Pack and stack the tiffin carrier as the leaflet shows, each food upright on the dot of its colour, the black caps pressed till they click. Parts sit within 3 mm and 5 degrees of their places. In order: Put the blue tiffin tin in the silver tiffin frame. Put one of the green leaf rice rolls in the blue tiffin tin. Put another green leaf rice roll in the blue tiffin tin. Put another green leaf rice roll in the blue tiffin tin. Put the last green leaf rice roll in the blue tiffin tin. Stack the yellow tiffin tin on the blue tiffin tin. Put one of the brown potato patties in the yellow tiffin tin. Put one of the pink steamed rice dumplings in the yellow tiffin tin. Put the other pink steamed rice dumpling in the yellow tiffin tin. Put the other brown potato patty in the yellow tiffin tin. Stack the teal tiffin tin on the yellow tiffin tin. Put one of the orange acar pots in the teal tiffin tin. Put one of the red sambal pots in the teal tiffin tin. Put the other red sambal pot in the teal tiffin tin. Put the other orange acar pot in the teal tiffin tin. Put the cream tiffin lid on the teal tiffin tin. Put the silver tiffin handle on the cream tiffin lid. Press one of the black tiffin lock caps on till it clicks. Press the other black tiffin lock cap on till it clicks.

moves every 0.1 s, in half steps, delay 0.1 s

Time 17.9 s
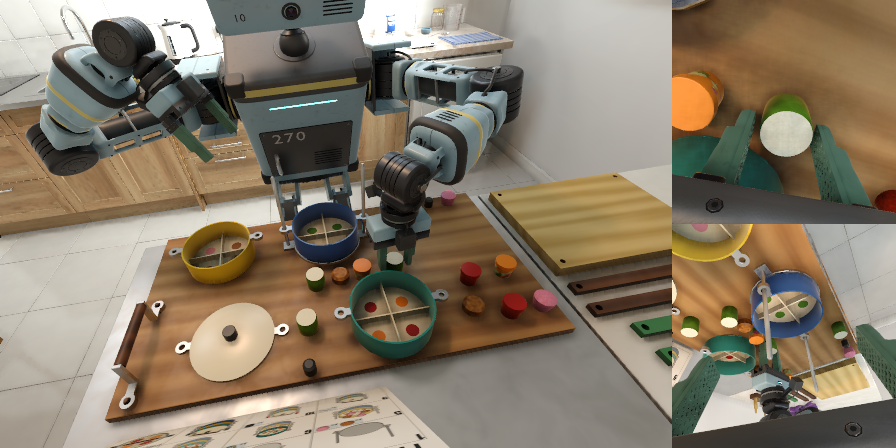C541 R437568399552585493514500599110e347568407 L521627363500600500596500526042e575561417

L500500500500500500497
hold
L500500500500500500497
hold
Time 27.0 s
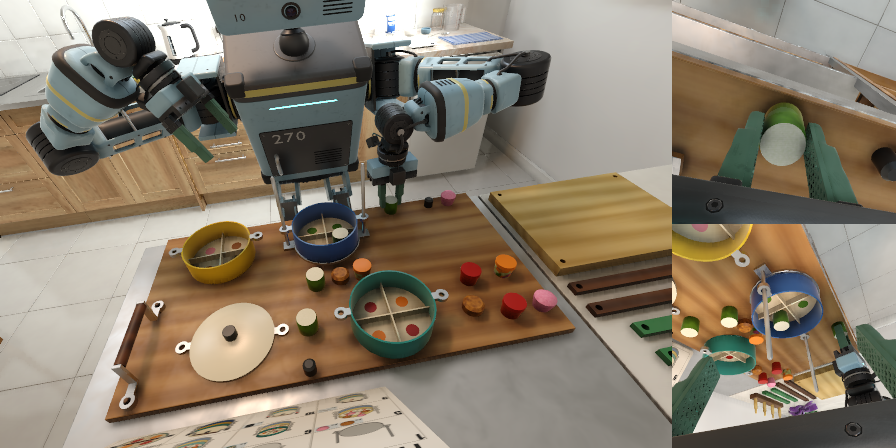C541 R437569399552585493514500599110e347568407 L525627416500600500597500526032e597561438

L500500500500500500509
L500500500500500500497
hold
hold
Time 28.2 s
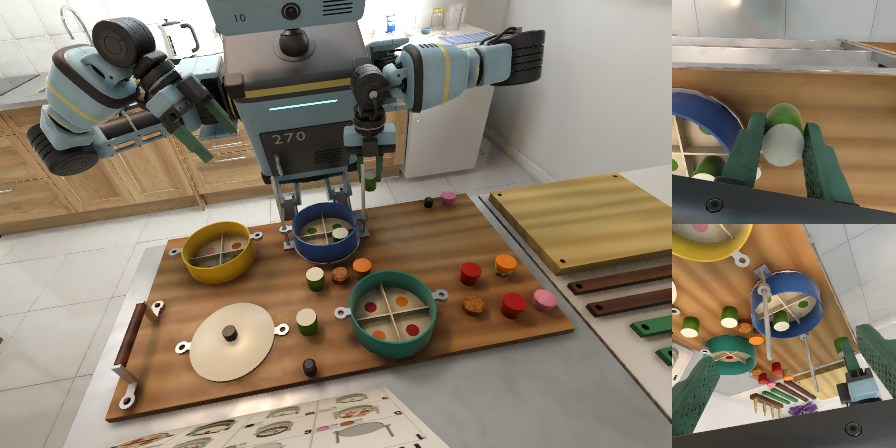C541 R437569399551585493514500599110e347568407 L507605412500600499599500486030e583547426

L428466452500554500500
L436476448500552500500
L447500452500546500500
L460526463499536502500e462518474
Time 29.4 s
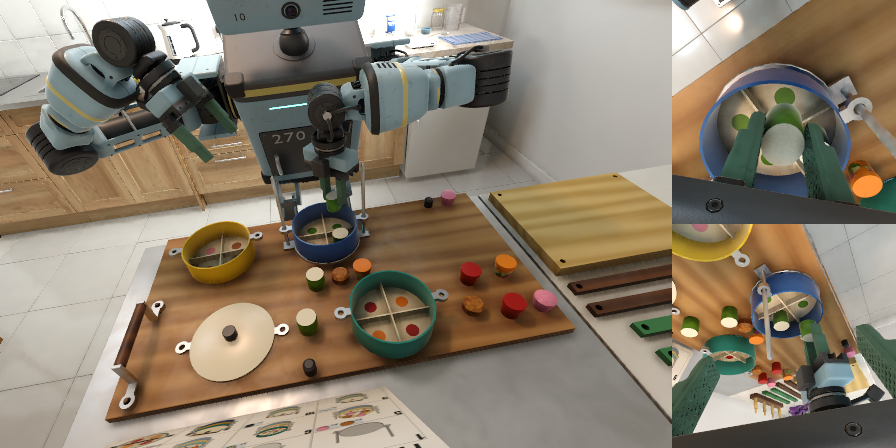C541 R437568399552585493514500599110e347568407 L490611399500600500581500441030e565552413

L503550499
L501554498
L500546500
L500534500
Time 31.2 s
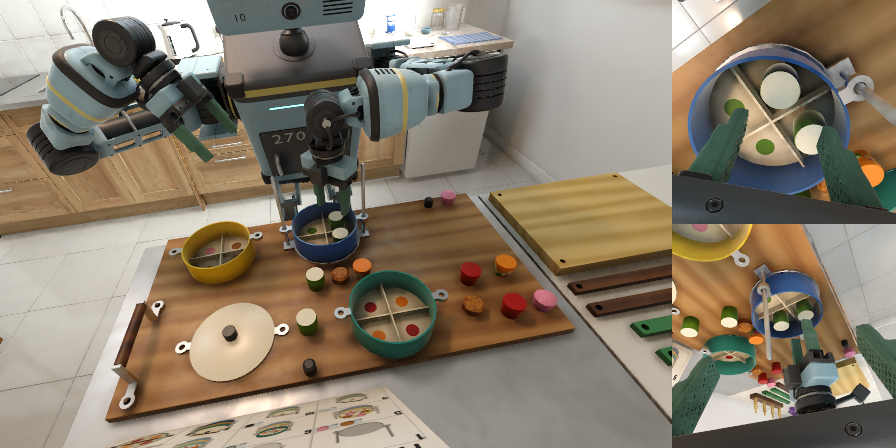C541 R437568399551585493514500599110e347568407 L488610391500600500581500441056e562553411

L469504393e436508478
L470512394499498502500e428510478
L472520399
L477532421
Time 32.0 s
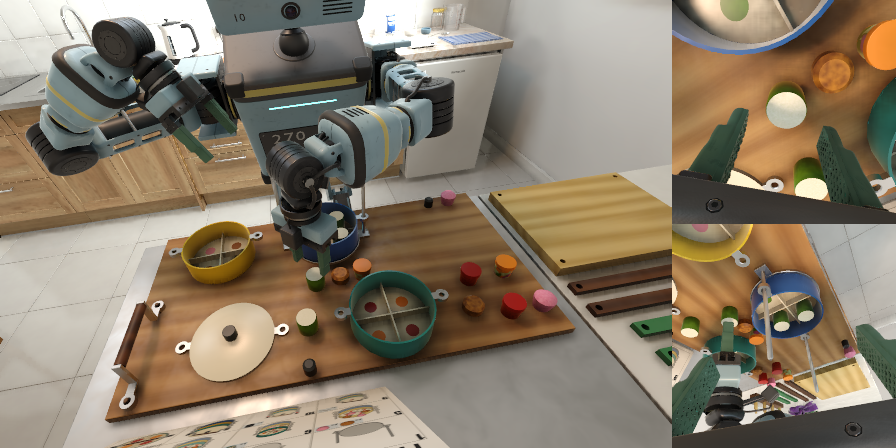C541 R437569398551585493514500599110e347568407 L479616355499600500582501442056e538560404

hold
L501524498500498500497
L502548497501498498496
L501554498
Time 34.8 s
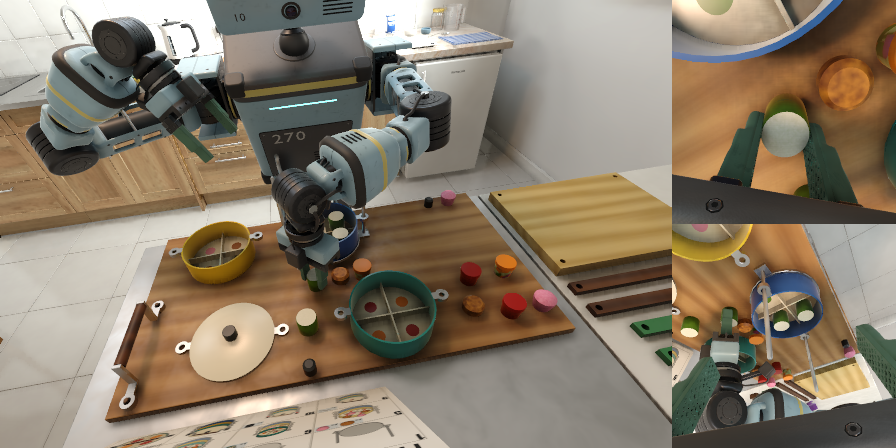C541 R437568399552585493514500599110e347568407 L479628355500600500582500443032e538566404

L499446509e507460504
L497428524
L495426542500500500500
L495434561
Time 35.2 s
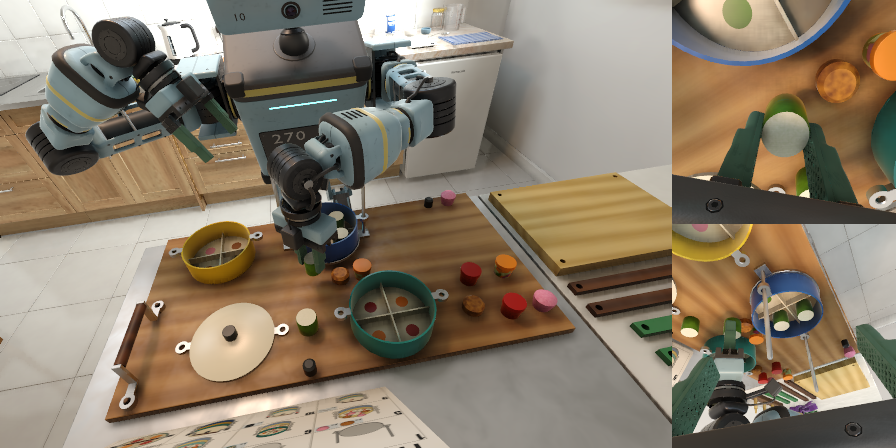C541 R437569399552585493514500599110e347568407 L478614360500600499582500443032e541558405

L493448574
L492466576
L492484568e520482506
L493508548e512494503
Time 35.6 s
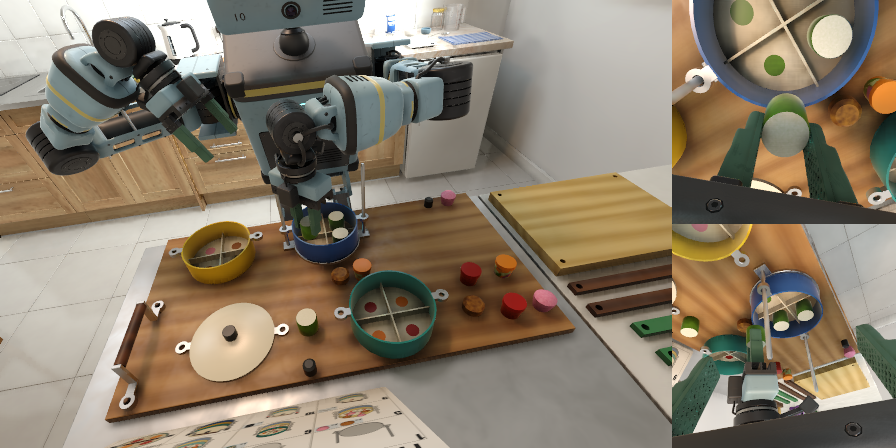C541 R437568399552585493514500599110e347568407 L476606375500600499582500443032e547552407

L496526528500502500500e506506499
L499524513
hold
hold
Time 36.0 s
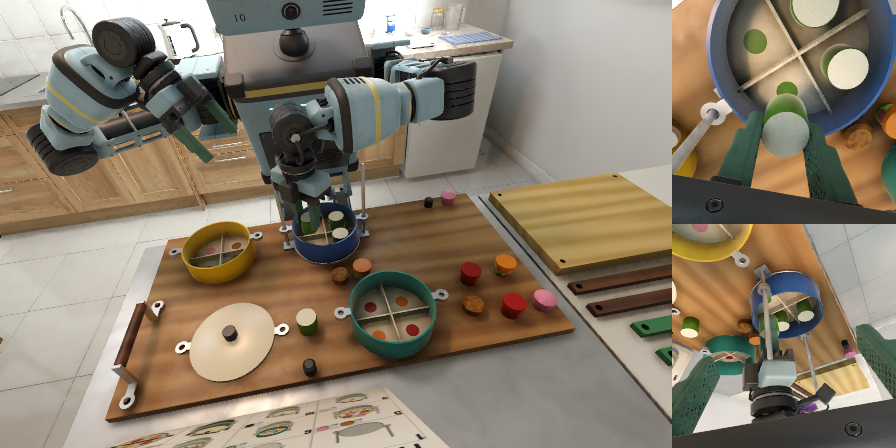C541 R437569398552585493514500599110e347568407 L476610379500600499582500442032e548553407

hold
L501518498
L505538496
L504552498
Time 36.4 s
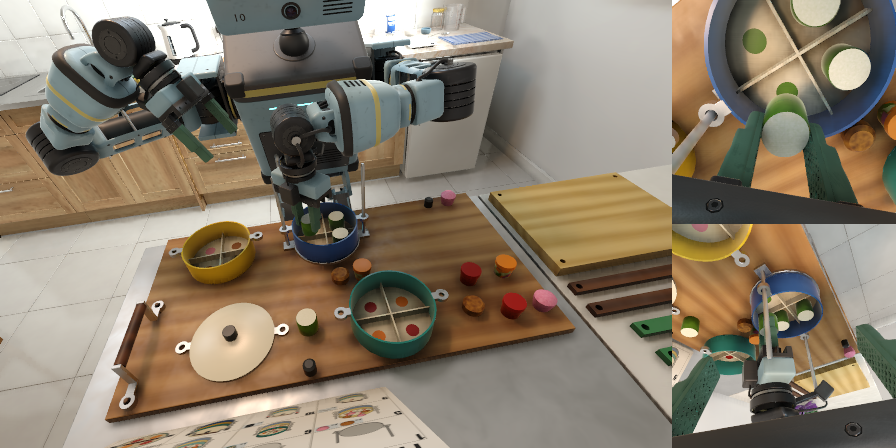C541 R437568399552585493514500599110e347568407 L476612379500600499582500442032e548554407

L501554498
L500546500
L500534500
L500520500
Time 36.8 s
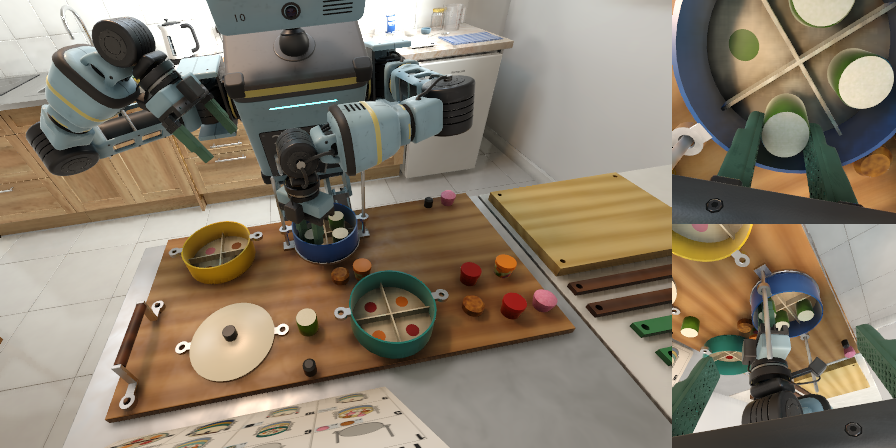C541 R437569398552585493514500599110e347568407 L476623379500600499582500442032e548560406

L500510500500500500510
L500504500
hold
hold
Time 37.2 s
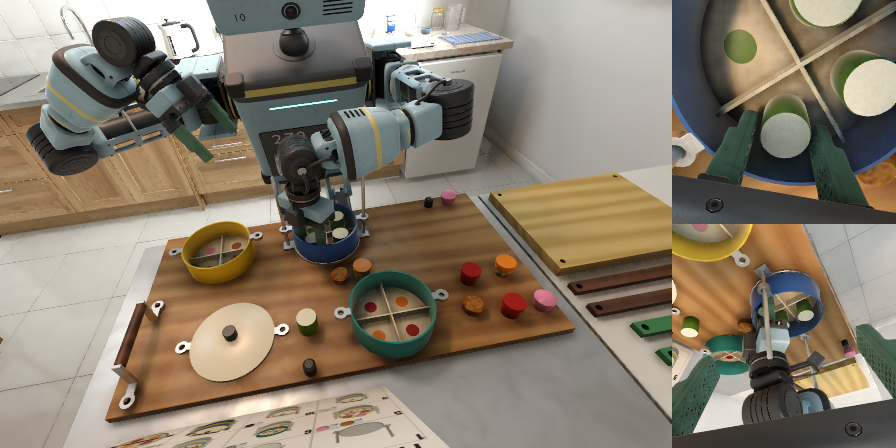C541 R437568399552585493514500599110e347568407 L476625379500600499582500442042e548562406

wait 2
L500466500e501476503
L502432501500500500540e503454507
L505408503496502502540
R502500497500500500460 L509398508494506506540
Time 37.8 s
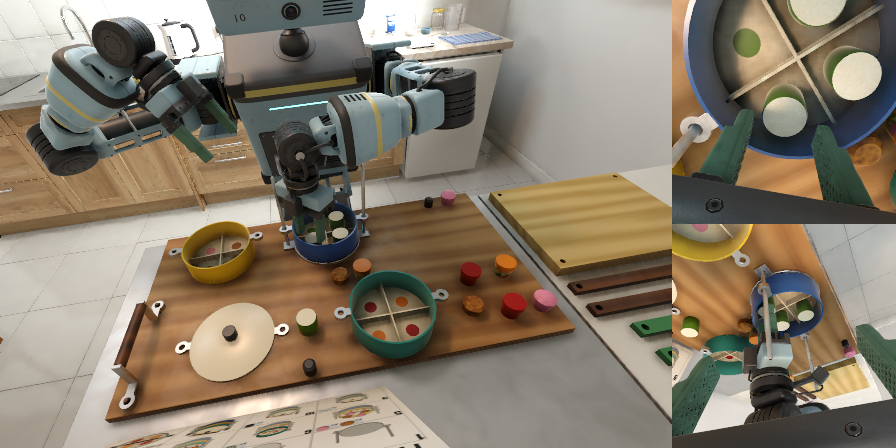C541 R437568399552585493514500599110e347568407 L477612379499600498581500442062e549554407

R513500480499502502460 L523396517489510510540
R525504461501504503460 L536404525485512512534
R539520442503510507460 L549414535483514513500e579462540
R545540429502516511500 L557424545484514514500e587466550
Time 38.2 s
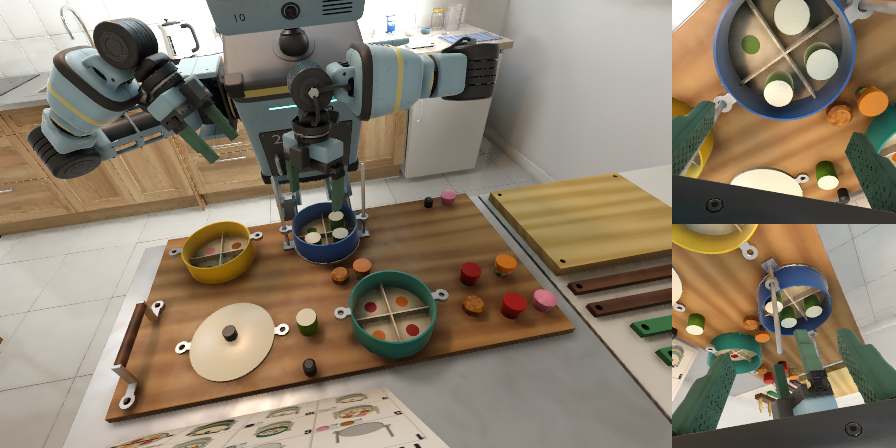C541 R440569393550586492516500599075e350568404 L482593383491599490577500436110e558547411

R544552424501518513500 L564434552485514516500
R544556424503520514500 L571444557485516516500
R545558425503522514500 L574452559485516516500
R545560425503522514500 L576460560486514515500
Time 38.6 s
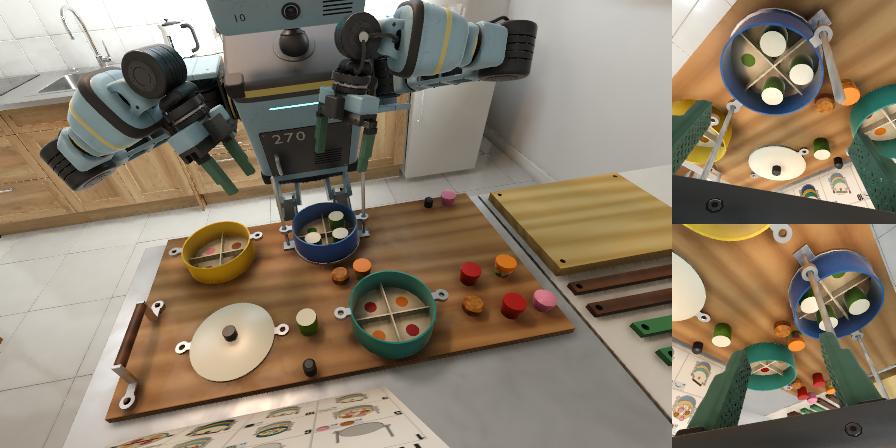C541 R451582374539591488531500595056e365572393 L499578397476594478568500427110e584544428

R543562425503520514500 L576464563488514516500
R543562425503520514500e559506474 L578466564487516518500e590528609
R543562425504522512500 L578468564488516519500
R543560428506522513500 L574468563489514517500
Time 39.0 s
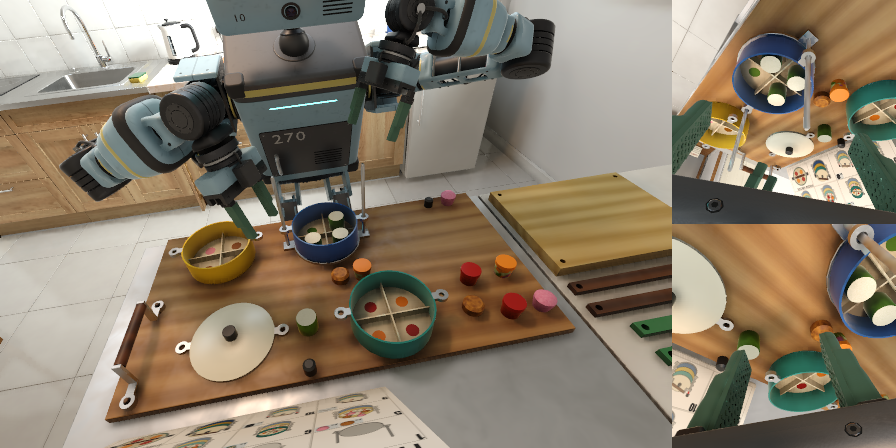C541 R460594360529595486544500590056e375573389 L513571409463589472560499420110e599548444

R543560428506520513500 L563472554493510512500
R543560425505520510500 L550480541497506508500
R542560427505520510500 L528490523
R541558431505520510500
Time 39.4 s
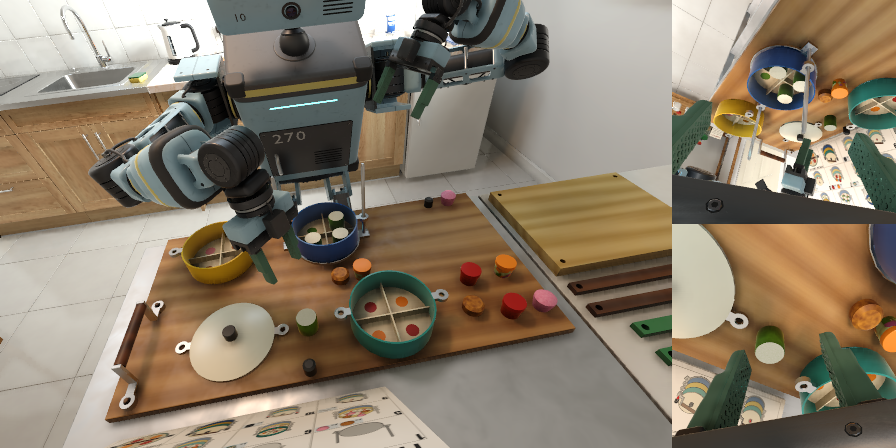C541 R471608343517598488558500581056e395575383 L526566420454584470555500417110e611556468

R536548440505514508500
R528538452502508504500
R515520472
hold
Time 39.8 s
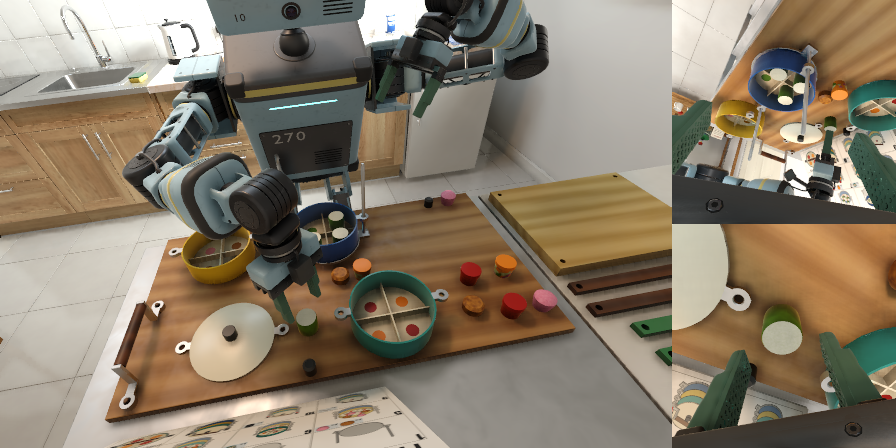C541 R477616333512599490564500577056e409576383 L526566420454584470555500417110e611556468

hold
R500500500 L500500500
R502504501500500500497
R502522501501502498496
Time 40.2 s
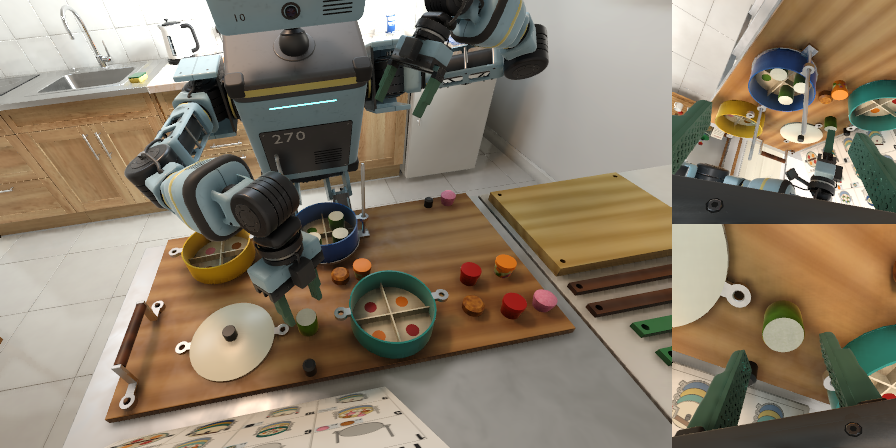C541 R477617332512599489564501577053e408576383 L526565420454584470555500417110e611556468

R503542499
R500548500500500500497
R500540500
R500524500500500500497
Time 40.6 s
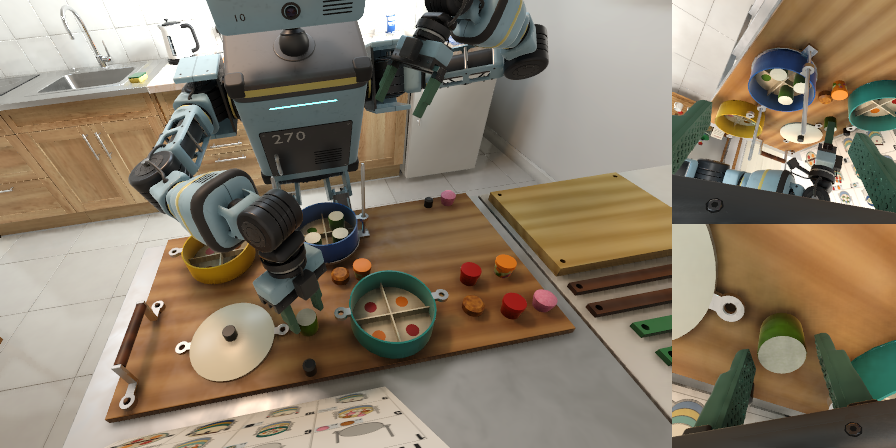C541 R477626332512599490564500577049e408580383 L526566420454584470555501417110e611556468

hold
R500500500
R500500500500500500497
hold
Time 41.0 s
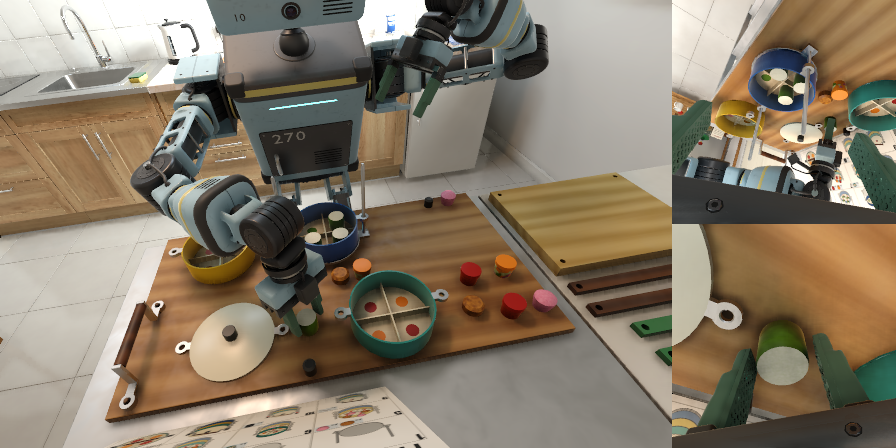C541 R477626332512599490564500577043e408581383 L526565420454584470555500417110e611556468

R500500500500500500497
hold
R500500500500500500497
hold
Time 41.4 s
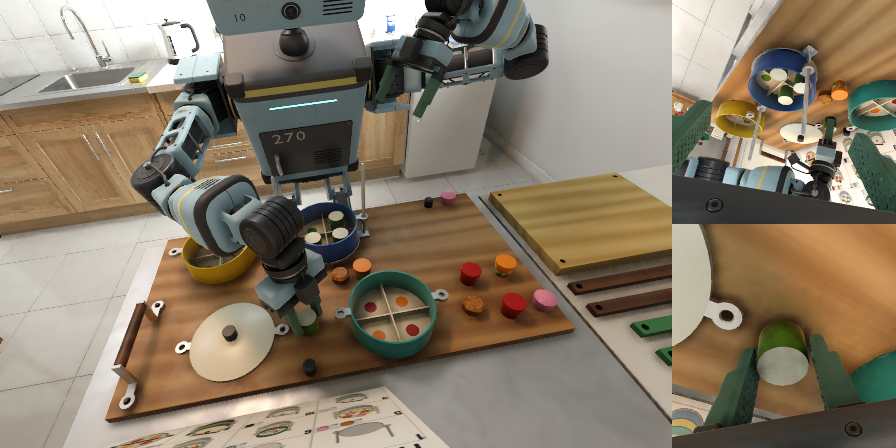C541 R477627332512599490564500577037e408581383 L526565420454584470555500417110e611556468

R500500500500500500497
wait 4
R500500500500500500497
R500500500500500500496
R500500500500500500509
R500500500500500500497
R500500500500500500496
R500500500500500500509
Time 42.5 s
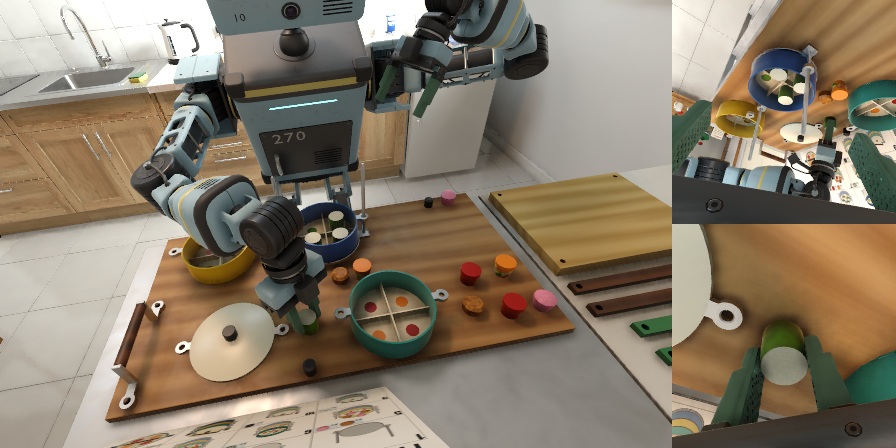C541 R477627332512599489564500577033e408581383 L526565420454584470555500417110e611556468

R500500500500500500497
hold
R500500500500500500509
R500500500500500500509
hold
R500484504
R499456513
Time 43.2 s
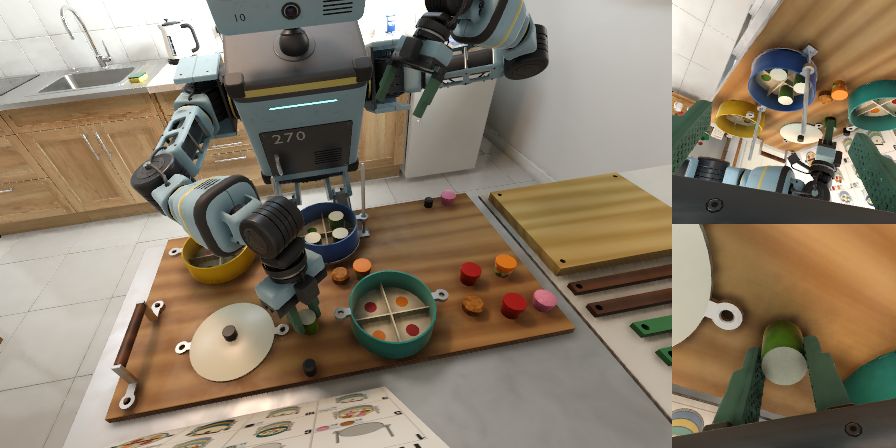C541 R477626333512599490564500577032e408581383 L526566420454584470555501417110e611556468

R499436535
R498432563500498500500
R498436582
R496440588502498501500
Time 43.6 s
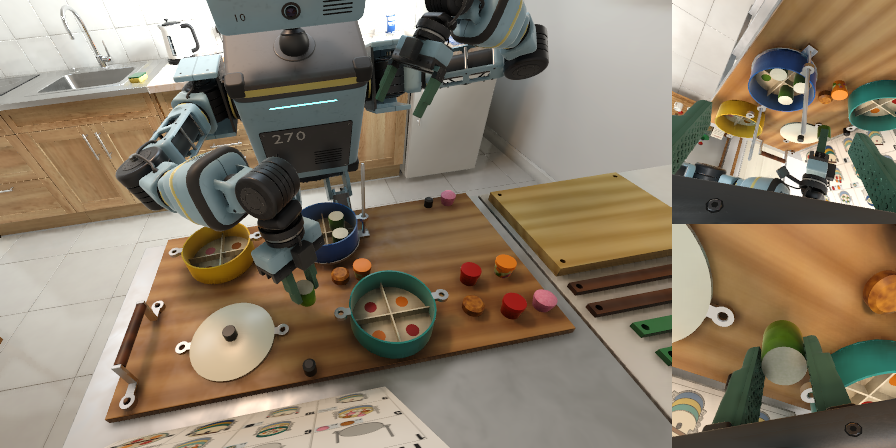C541 R477613342513599489564501577032e404577383 L526565420454584470555501417110e611556468

R496444592502498501500e471474501
R496446592503496499500e473462502
R495446594e477458502
R497444595502498501500e483446504
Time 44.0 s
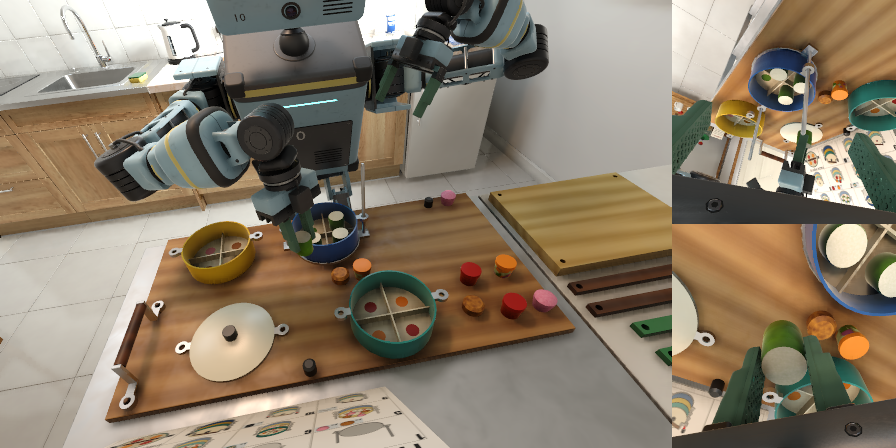C541 R475599365513599490562500578032e396568383 L526565420454584470555500417110e611556468

R498446593502498501500e488448504
R498442593501496498500e489442507
R497450591e495442508
R498458586502498501500e503452507
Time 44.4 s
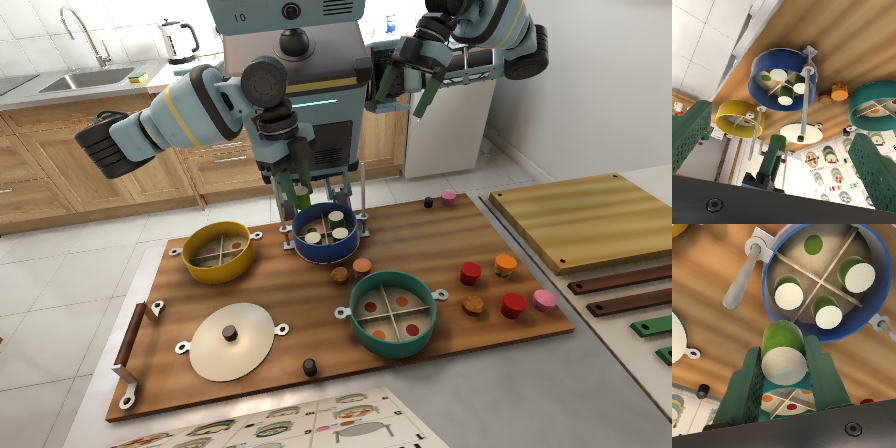C541 R474588385513599489560500580032e393556385 L526565420454584470555501417110e611556468

R499486573502498501500e505478503
R500524552e501508498
R499562528e496530495
R499586509
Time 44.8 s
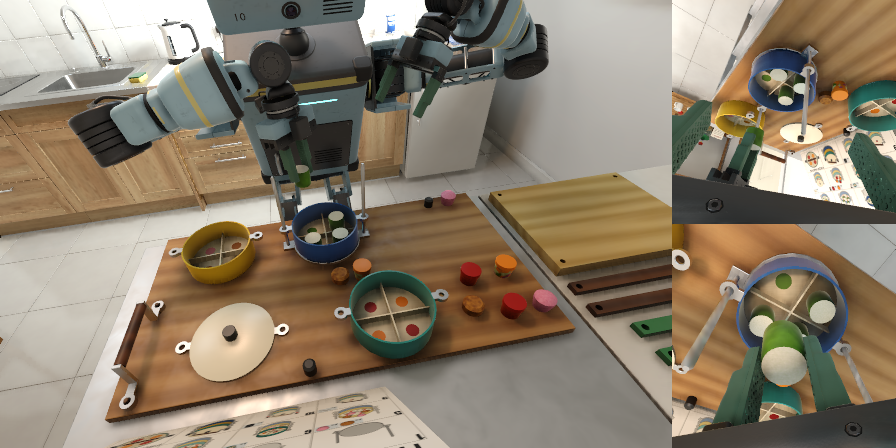C541 R474590396513599490560500580032e394554385 L526566420454584470555501417110e611556468

R499590502
R500578500
R500554500500498500500
R500524500
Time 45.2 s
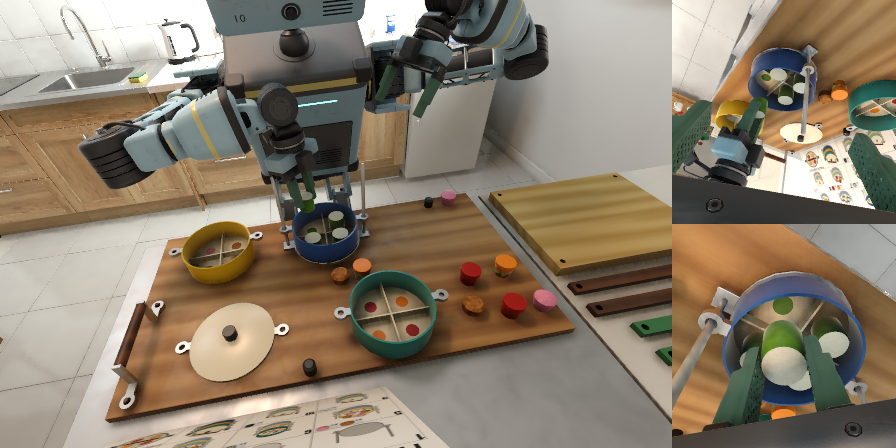C541 R474608397513599491559500580032e393566384 L526565420454584470555500417110e611556468

hold
hold
R504516500
R506534502
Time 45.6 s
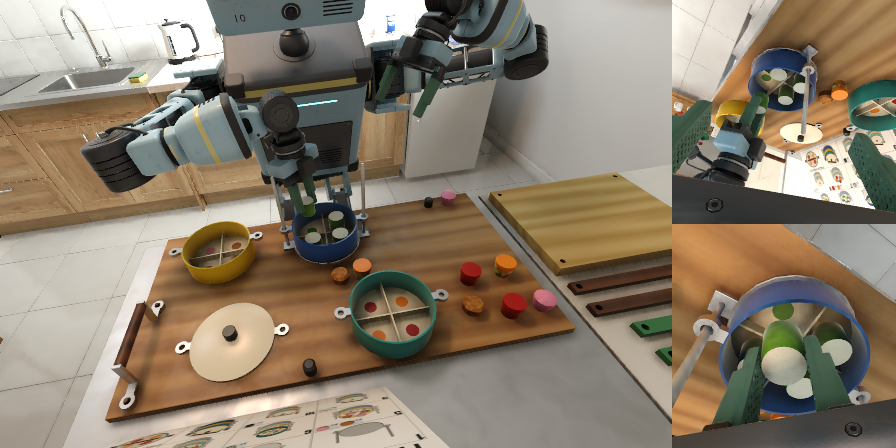C541 R474609397513599490559500581032e392566384 L526565420454584470555500417110e611556468

R504548500
R502552501
R500544500
R500532500
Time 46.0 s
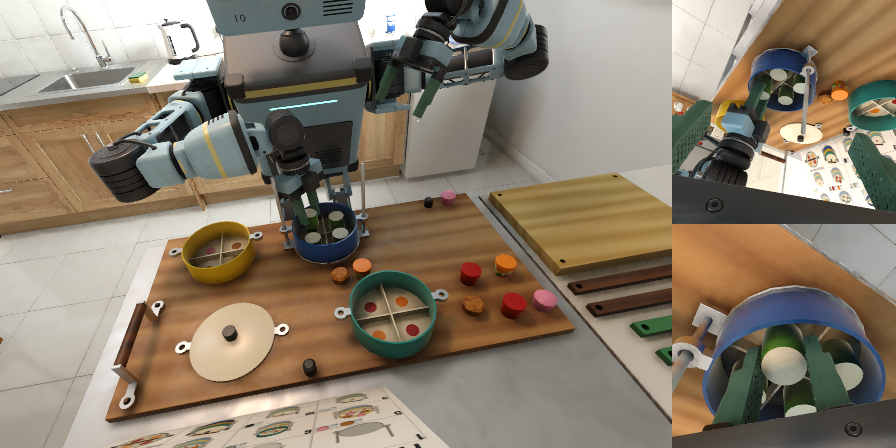C541 R475620397513599491559500581032e393572384 L526566420454584470555501417110e611556468

R500520500
R500510500500500500511
R500504500
hold
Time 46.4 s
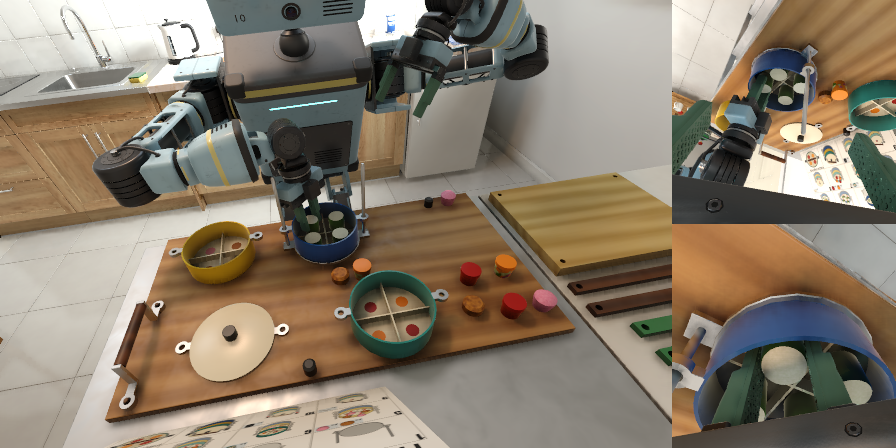C541 R475624397513599491559500581043e393575384 L526565420454584470555500417110e611556468

hold
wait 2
R500470500
R499440502500502500481
R490432508500504500500e493454500
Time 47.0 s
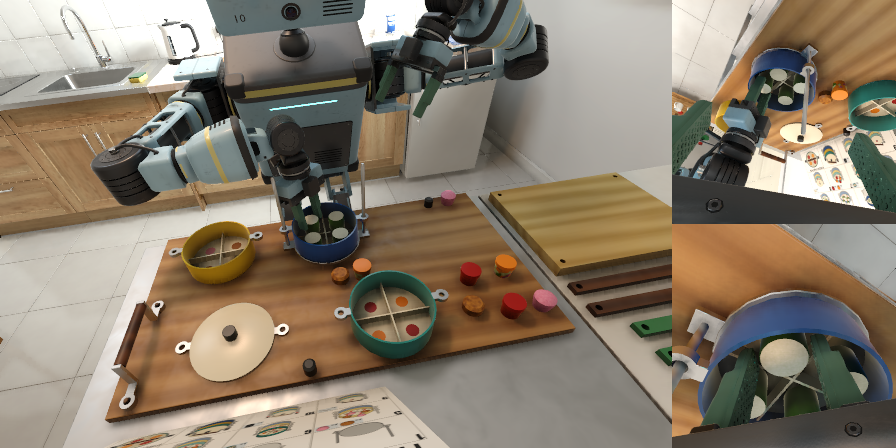C541 R475619397513599491559500581043e393574384 L526566420454584470555501417110e611556468

R477442521502506501500
R453464541502518504500
R430488558504528505500
R418504550504532505500
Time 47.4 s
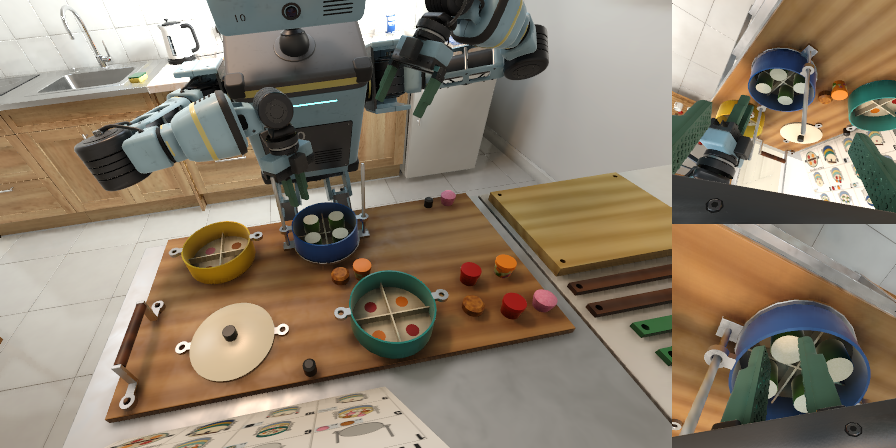C541 R465609405510599491569500572024e387565385 L526566420454584470555501417110e611556468

R413510533507532504500
R408514499507532504500
R405514471507534504500e396510545
R409512449508536505500e399506552
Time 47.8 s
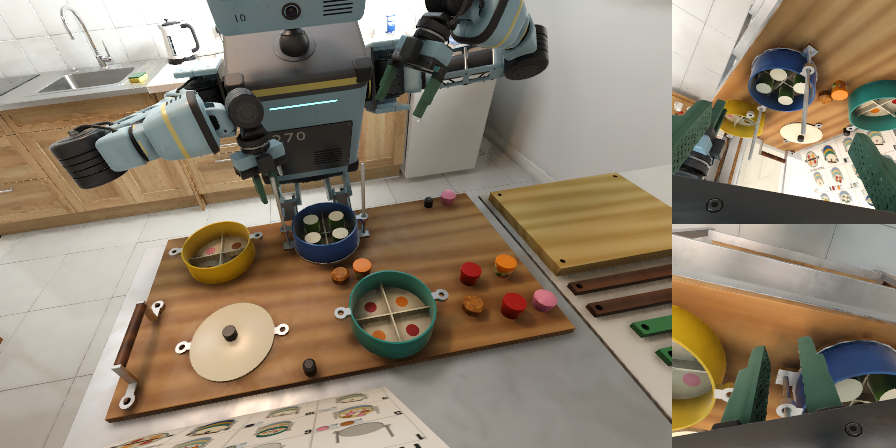C541 R448611407506600492583500556024e374567389 L526566420454584470555501417110e611556468

R414510438508536505500
R419510430507534504500
R425508429507532504500
R438506437505526503500
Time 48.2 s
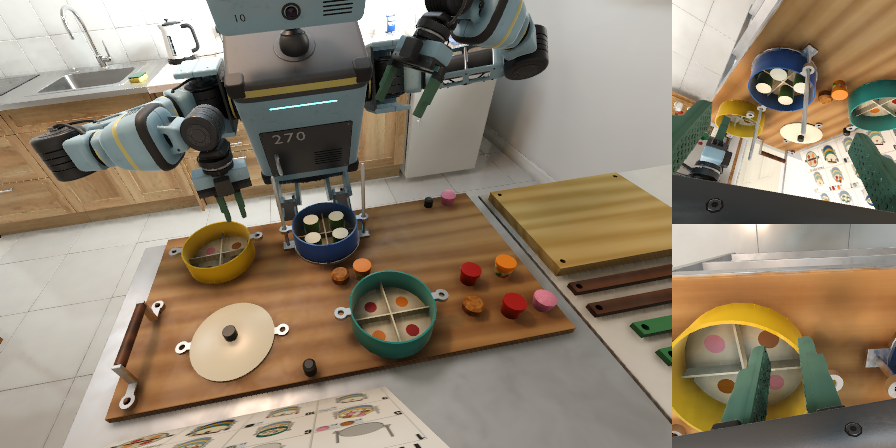C541 R428614391501600498596500529024e352569403 L526565420454584470555500417110e611556468

R453506451502518501500
R473504471500508500500
hold
hold
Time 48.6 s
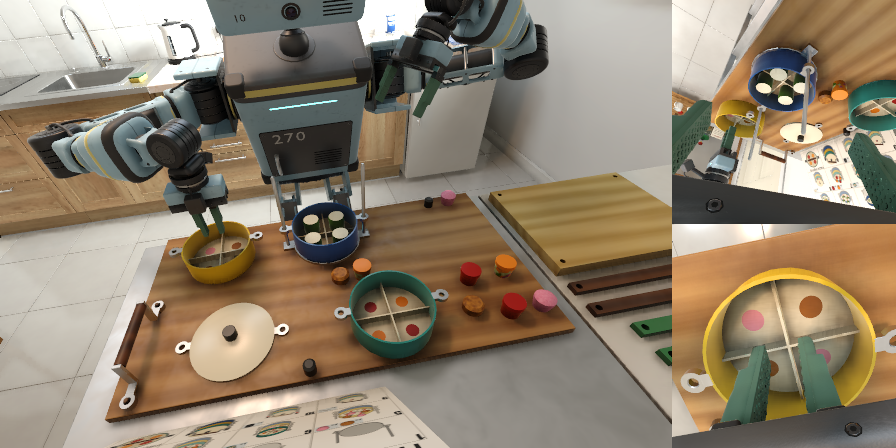C541 R421614384501600500598499521024e348570407 L526565420454584470555500417110e611556468

hold
hold
R500518500
R500538500
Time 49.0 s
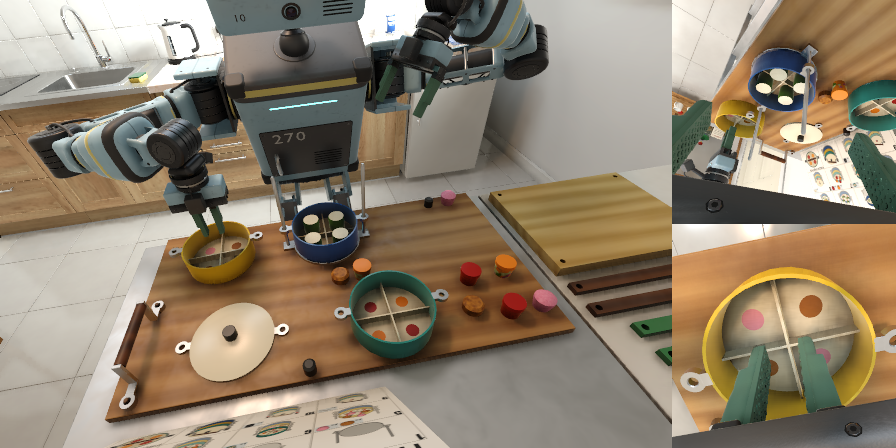C541 R422615384501600499598500521024e348570406 L526565420454584470555500417110e611556468

R502552501502498501500e503516499
R503556499e500514500
R500550500
R497538501
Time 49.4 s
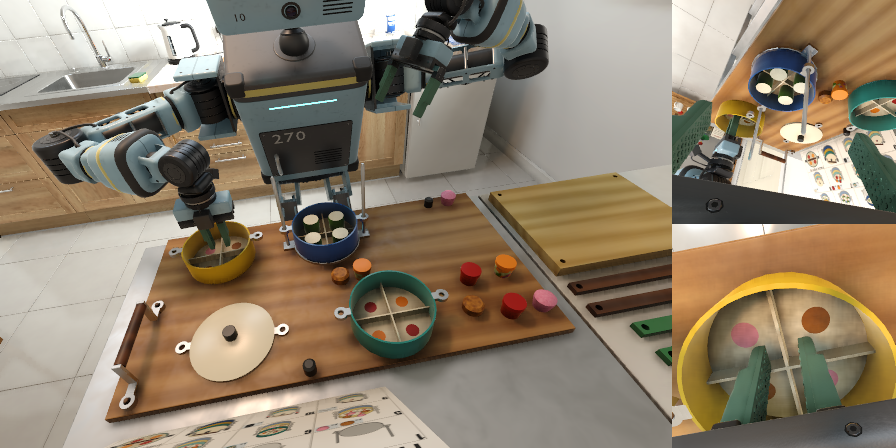C541 R422626384500600500597500522024e348573406 L526566420454584470555501417110e611556468

R500520500
hold
hold
R500500500500500500476
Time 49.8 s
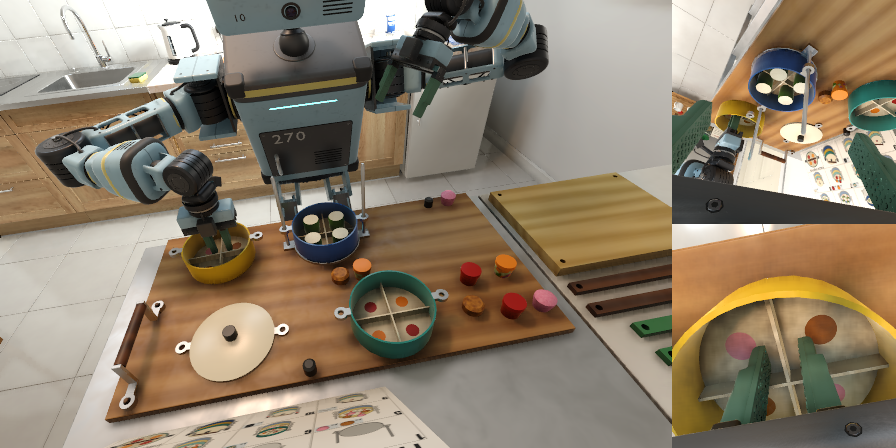C541 R422630384500600500597500522024e348575407 L526565420454584470555500417110e611556468

hold
hold
hold
hold
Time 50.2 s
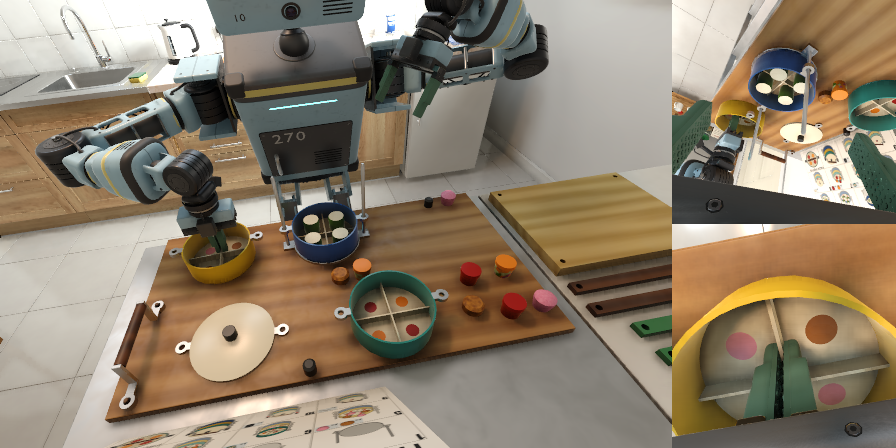C541 R422630384500600500597500522003e348575407 L526565420454584470555500417110e611556468

hold
R500470500
R500436500
R500410500
R502398501
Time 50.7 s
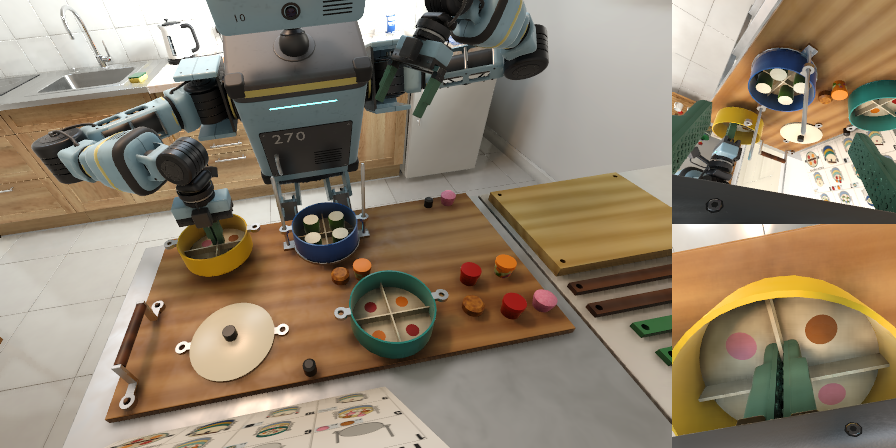C541 R422618384500600500597500522003e348571406 L526565420454584470555501417110e611556468

R502392501
R500392500e509450494
R500394500e511450493
R504396500e516442494 Le500500500
